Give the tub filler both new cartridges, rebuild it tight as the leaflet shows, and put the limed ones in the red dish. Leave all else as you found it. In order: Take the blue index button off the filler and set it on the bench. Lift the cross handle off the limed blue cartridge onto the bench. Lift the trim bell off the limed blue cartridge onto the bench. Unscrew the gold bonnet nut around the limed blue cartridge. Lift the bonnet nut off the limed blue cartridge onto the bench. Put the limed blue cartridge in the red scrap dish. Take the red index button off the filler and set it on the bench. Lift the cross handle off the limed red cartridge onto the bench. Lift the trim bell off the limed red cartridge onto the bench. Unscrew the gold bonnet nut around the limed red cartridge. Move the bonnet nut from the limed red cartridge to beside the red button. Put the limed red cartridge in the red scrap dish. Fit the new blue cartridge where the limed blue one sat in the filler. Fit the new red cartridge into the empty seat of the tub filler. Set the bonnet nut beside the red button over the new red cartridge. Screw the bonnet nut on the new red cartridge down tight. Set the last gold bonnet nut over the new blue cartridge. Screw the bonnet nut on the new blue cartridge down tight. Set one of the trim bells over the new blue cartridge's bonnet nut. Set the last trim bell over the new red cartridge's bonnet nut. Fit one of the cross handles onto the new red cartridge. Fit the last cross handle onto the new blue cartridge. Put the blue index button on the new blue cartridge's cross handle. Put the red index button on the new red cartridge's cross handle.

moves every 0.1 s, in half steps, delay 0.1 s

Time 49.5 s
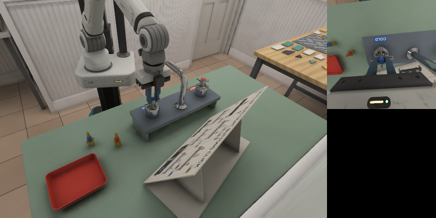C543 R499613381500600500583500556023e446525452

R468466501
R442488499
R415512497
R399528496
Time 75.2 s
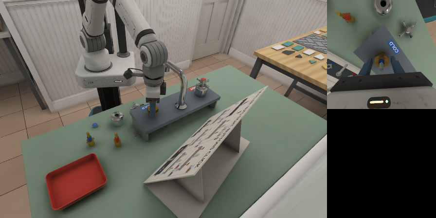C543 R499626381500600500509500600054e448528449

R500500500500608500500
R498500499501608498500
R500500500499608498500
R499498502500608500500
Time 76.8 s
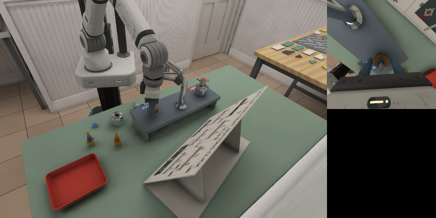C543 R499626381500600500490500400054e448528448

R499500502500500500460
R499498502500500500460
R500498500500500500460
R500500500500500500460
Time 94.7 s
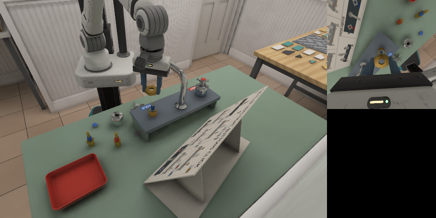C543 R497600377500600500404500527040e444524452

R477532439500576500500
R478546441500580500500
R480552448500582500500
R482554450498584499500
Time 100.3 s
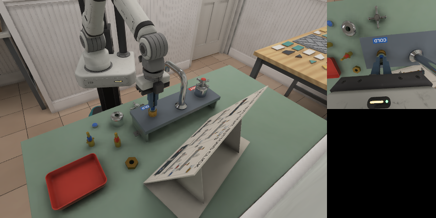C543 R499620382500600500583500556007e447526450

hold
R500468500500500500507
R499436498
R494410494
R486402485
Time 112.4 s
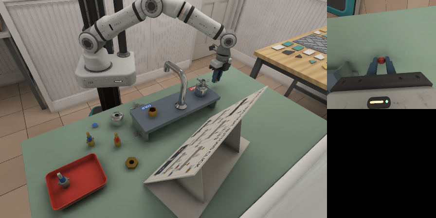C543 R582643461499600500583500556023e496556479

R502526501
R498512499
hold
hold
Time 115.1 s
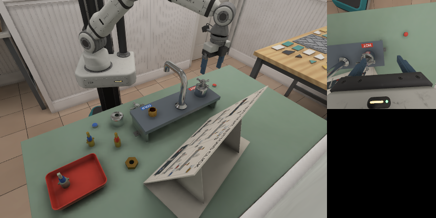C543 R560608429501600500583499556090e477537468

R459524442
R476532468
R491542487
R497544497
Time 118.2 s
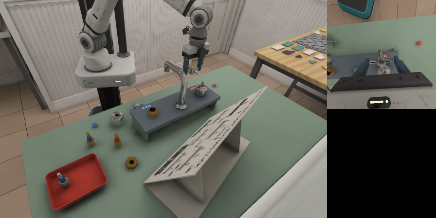C543 R540614435500600500583500556072e462524473

R476592532
R482596524
R488594517
R493580510
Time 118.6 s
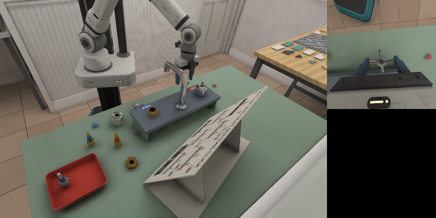C543 R535634442499600500583501556072e463525474

R496562505501498498500
R499540502
R500522500
R500510500
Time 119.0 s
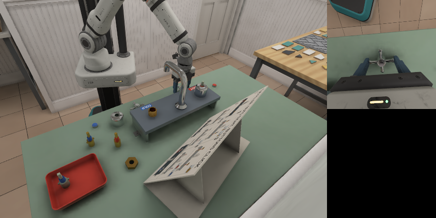C543 R534648444500600500583500556072e469529472

hold
hold
R498502499
R500500500500502500518
hold
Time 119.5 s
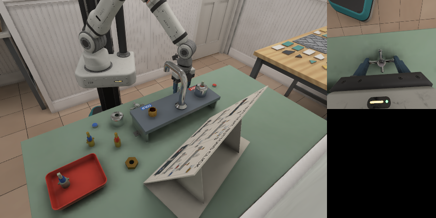C543 R534649444500600500583500556072e469529472

hold
hold
hold
hold
R498474499500500500484
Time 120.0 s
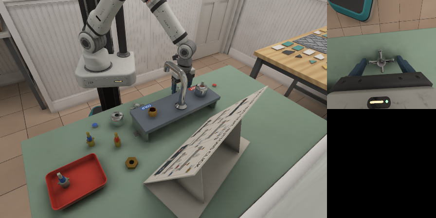C543 R534649444500600500583500556090e469530472

R501446498
R508426488
R521420473
R532424456
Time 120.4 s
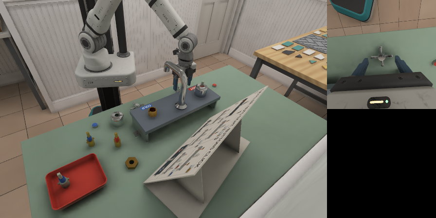C543 R534639443501600500583500556074e465526473

R543432442
R550444434
R553454428
R550466432
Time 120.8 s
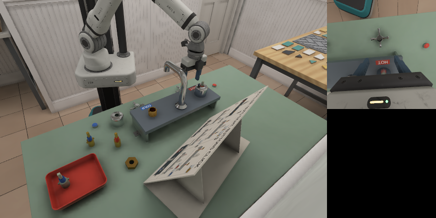C543 R543624431500600500583500556074e467529469

R543480440
R529504461
R514526481
R506540495
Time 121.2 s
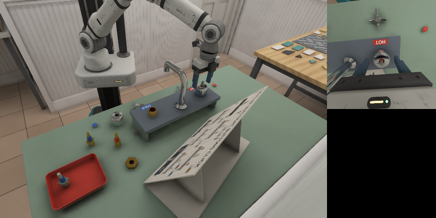C543 R552620419500600500583500556074e474537462

R500544500
R500528500
R500510500
hold
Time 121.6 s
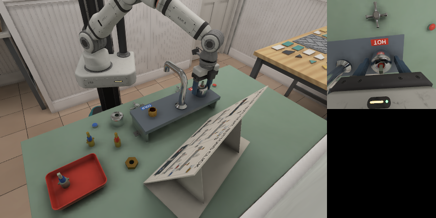C543 R553628418500600500583500556074e476539461

R500500500500500500460
R500500500500500500460
R500500500500500500460
R500500500500500500460
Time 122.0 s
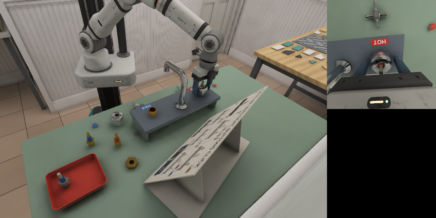C543 R553628418500600500583500556068e476540461

R499498502500500500460
R499498502500500500460
R500498500500500500490
R500500500500500500490
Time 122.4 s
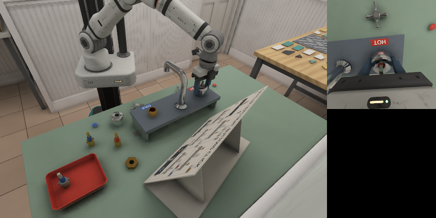C543 R553628418500600500583500556056e476540461

R500500500500500500490
hold
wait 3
R500470500500500500507
R500440500
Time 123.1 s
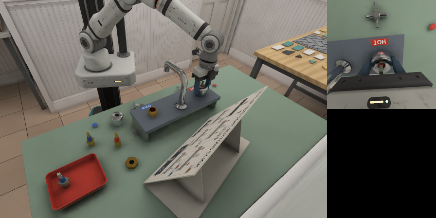C543 R553628418500600500583500556056e476540461

R498412501
R499400502
R502396507
R504400516
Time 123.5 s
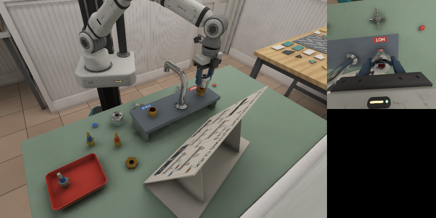C543 R553612418500600500583500556056e473536463

R507422531
R511450545
R515490561
R518522572
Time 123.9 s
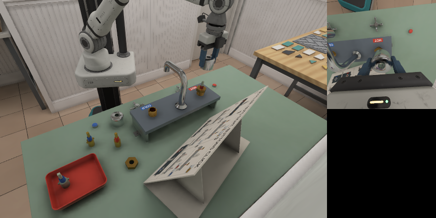C543 R554595425500600500583500556056e471533467

R517550574
R516570570
R515584561
R513590552
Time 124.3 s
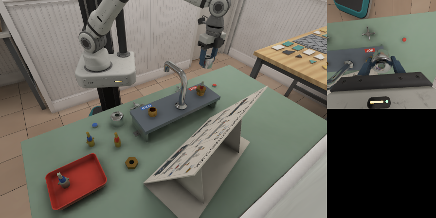C543 R557602438500600500583500556056e472531473

R512594543
R507598538
R506602529
R504598522
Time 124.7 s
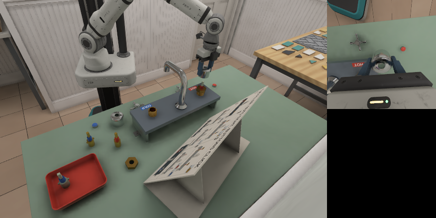C543 R560625450500600500583500556056e477534476

R502586513
R503570505
R499546502
R500526500
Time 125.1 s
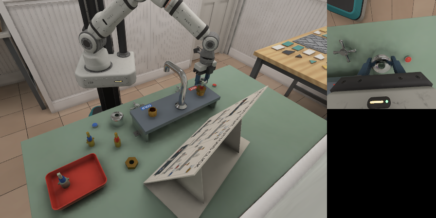C543 R561644453500600500583500556056e483540476

R500508500
R500502500500500500507
hold
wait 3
R498502499500500500518
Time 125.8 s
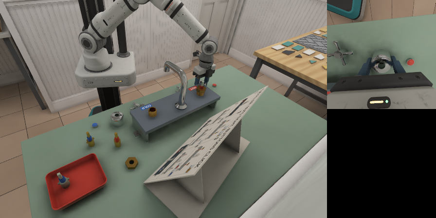C543 R561647453500600500583500556056e484542476

hold
R500500500
hold
hold
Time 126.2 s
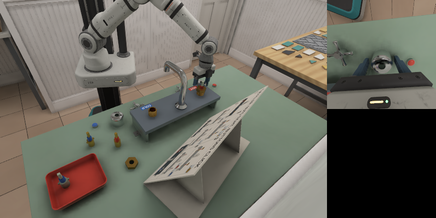C543 R561648453500600500583500556074e484542475

hold
R500472500
R499446498500502500484
R497434489500510500500
R493440475500522500500
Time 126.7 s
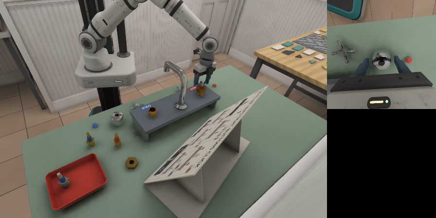C543 R561642453500600500583500555074e482539476

R488438450500544500500
R483434432500564500500
R482434421500576500500
R481440419500580500500
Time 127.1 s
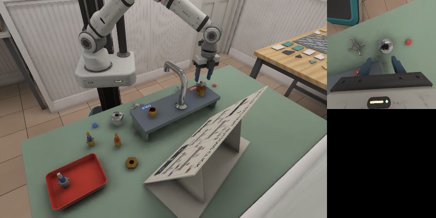C543 R558628443500600500596500528058e477536473

R480442416500578500500
R480444416500572500500
R482454430500554500500
R487468448500534500500
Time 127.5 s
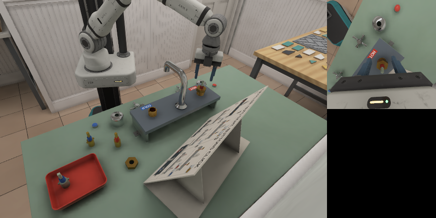C543 R554616425500600500596500471058e473535466

R494484473499516502500
hold
hold
hold
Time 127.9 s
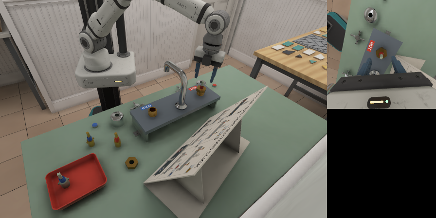C543 R553611418500600500590500456058e473536463

hold
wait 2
R500516500
R500534500
R498552499
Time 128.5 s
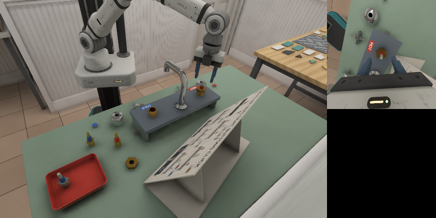C543 R553613418500600500590500457058e473536463

R498558499
R498550499
R500536500
R500518500
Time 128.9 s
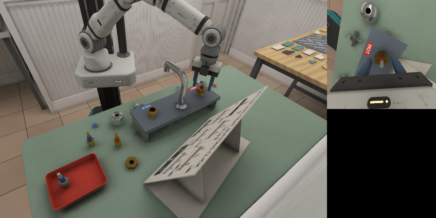C543 R553624418500600500590500457058e475539462

hold
hold
R500498500500500500460
R500500500500500500460
R500500500500500500460
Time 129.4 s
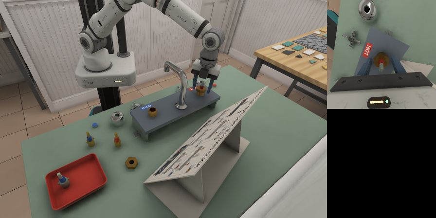C543 R553626418500600500590500457058e475539461

R500500500500500500460
R500498500500500500460
hold
hold
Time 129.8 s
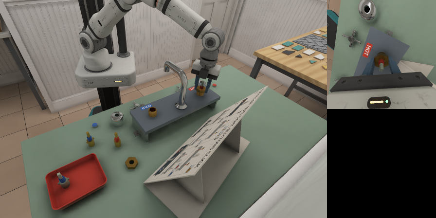C543 R553626418500600500590501457040e475539461

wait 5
R500496500500456500500
R500496500500412500500
R500494500500394500500
R500494500500392500500
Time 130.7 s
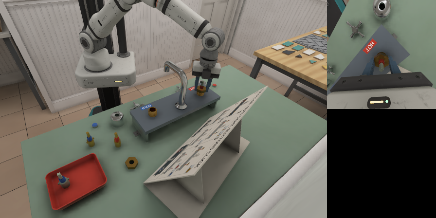C543 R553626418500600500600500496040e475539461

R500494500500392500500
R500494500500392500500
R500494500500392500500
R500494500500392500500
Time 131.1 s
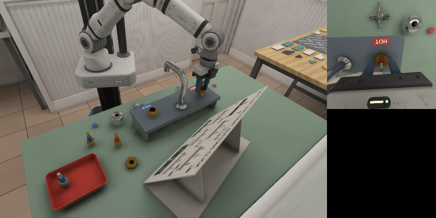C543 R553626418500600500573500569040e475539461

R500494500500392500500
R500494500499392502500
R500494500499392502500
R500494500500392500500
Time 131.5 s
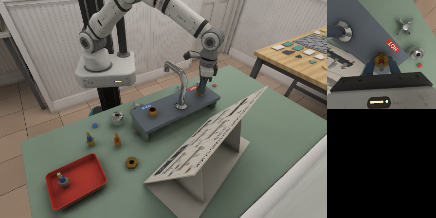C543 R553626418500600500501500600040e475539461

R500494500500392500500
R500494500499392502500
R500494500499392502500
R500494500499392502500
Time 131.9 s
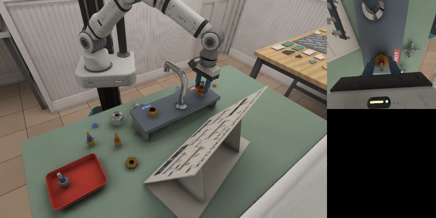C543 R553626418500600500429500571040e475539461

R500494500499392502500
R500494500500392500500
R500494500500392500500
R500494500499392502500
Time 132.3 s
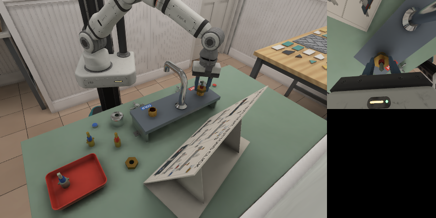C543 R553626418500600500400500499040e475539461

R500494500499392502500
R500494500500400500500
R500494500500436500500
hold
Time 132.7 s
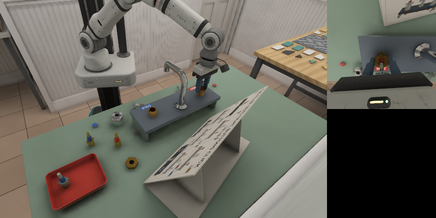C543 R553626418500600500427500432040e475539461

R500494500500496500500
hold
hold
R500500500
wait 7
R500500500500500500514
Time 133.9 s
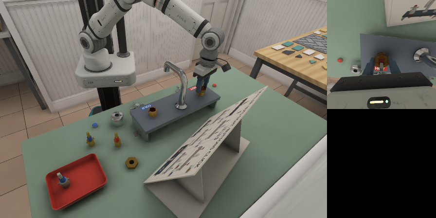C543 R553626418500600500430500428040e475539461

hold
hold
hold
hold
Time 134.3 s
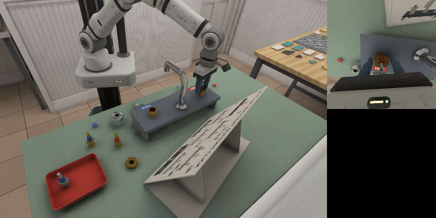C543 R553626418500600500430500428054e475539461

R500498500500528500500
R500496500500572500500
R500496500500600500500
R500498500500608500500
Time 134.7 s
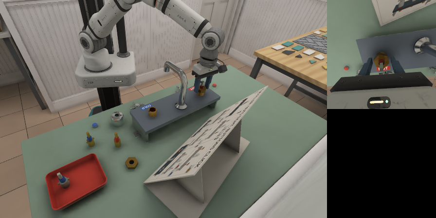C543 R553626418500600500410500456054e475539461

R500500500500608500500
R500500500500608500500
R500500500500610500500
R500500500500610500500
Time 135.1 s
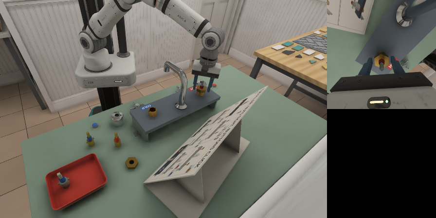C543 R553626418500600500406500534054e475539461

R500500500500608500500
R500500500500608500500
R500498500500608500500
R500498500500608500500
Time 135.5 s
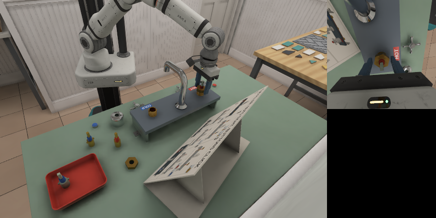C543 R553626418500600500459500591054e475539461

R500500500500608500500
R500500500500610500500
R500500500500610500500
R499498502500608500500
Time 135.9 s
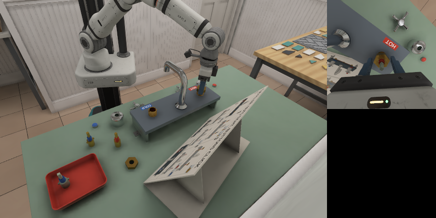C543 R553626418500600500538500593054e475539461

R499500502500608500500
R500500500498608499500
R500500500498608499500
R500498500501610498500
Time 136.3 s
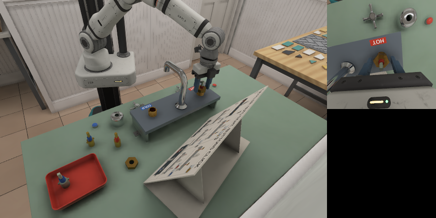C543 R553626418500600500593500537054e475539461

R500498500501610498500
R498500499500608500500
R500500500500608500500
R500500500500608500500
